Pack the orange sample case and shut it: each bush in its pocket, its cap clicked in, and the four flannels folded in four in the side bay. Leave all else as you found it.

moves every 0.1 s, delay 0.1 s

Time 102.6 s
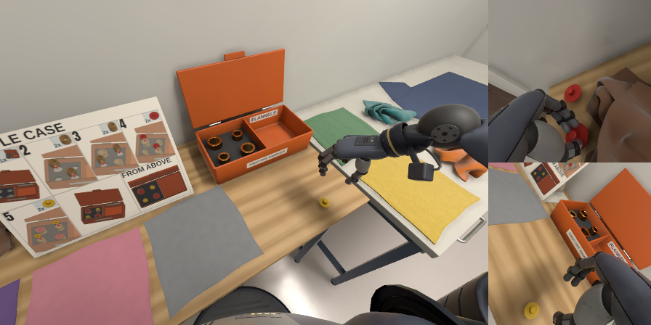C550 R562599324500600500415500552047t515516625i524578626m506578626r490540566l479539560e639550256 L313627275500600500575500434013t515469624i524440626m506441625r490460566l478461560e376578192 E492550

Lt500496500i500506500m500505500
Lt500501500i500507500m500505500
Lt500498499i500502499m500501499
Lt500490497i499504498m499504498r500500499l501500499
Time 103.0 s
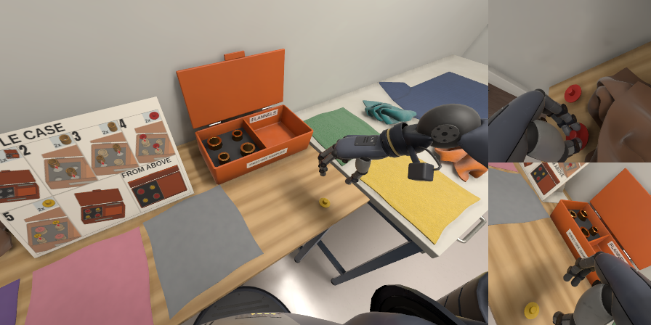C550 R562599324500600500415500552047t515516625i524578626m506578626r490540566l479539560e639550256 L313627275500600500575500434008t515469625i524446626m507445626r490460566l478461560e376578192 E492550

Lt501481494i498505497m499505496r500500497l501500497
Lt501481494i498506497m499507496
Lt501487496i499505498m500506497r500500497
Lr500500497l501500498
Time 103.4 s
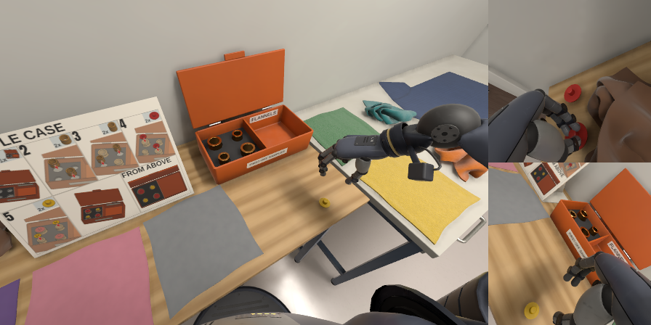C550 R562599324500600500415500552047t515516625i524578626m506578626r490540566l479539560e639550256 L313627275500600500575500434005t516465624i523446625m506444625r490460563l479461557e376578192 E492550

Li499506498l501499498
Lt500488496r500500497l501499498
Lr500500497l500500498
L500499500
L500493500r500499497l500500498e500502501
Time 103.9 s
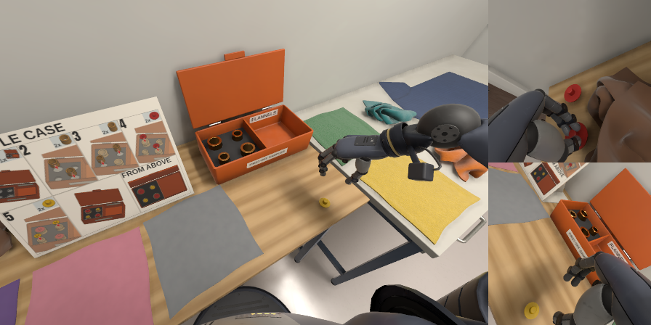C550 R562599324500600500415500552047t515516625i524578626m506578626r490540566l479539560e639550256 L313627275500600500575500434005t516465624i524446625m506444625r490460559l479460554e376578192 E492550

L500484500e499499501
L500476500e499497500
L500470500r499499499l500499499e498495501
L500467500e497494502
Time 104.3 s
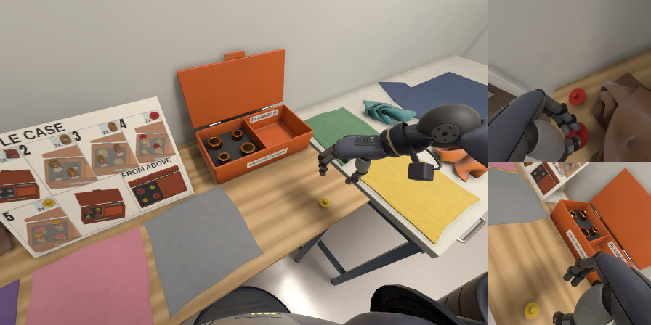C550 R562599324500600500415500552047t515516625i524578626m506578626r490540566l479539560e639550256 L313619275500600500575500433005t516465624i524446625m506444625r490459557l479460552e376577193 E492550

L500466501e496493503
L500466501r500498499l500499499e495493504
L501466500e495493505
L503466500e496493504
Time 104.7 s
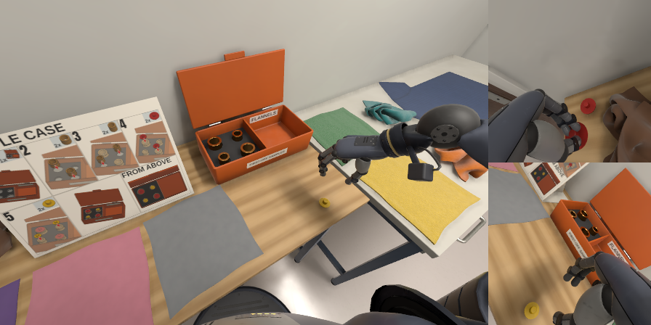C550 R562599324500600500415500552047t515516625i524578626m506578626r490540566l479539560e639550256 L313605275500600500575500434005t516465624i524446625m506444625r490458556l478458551e374574194 E492550

L506466501500501500500e496494505
L512468503
L519469505499502500500
L530472506499503500500
